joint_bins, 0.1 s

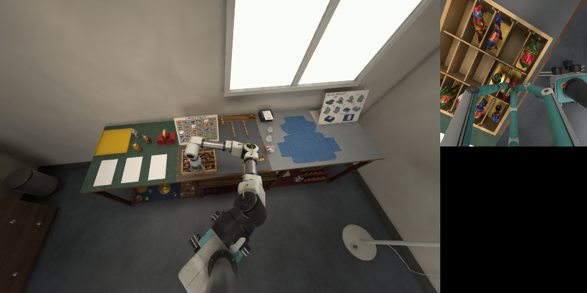R joints 49 51 -56 98 -116 93 77, 487 -249 61, -1 -3 -100, -78 62 -1, 9, tips 0 -20 202, 6 3 200, -6 3 200. Torso joints 390. Base. Head -44 58. Camera 42 -57 1141, 38 -36 -85, -69 -72 0

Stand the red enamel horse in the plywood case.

128 128 128 129 128 129 129 17 128 127 128 128 128 128 127 128 128 128 128 128 128 128 128
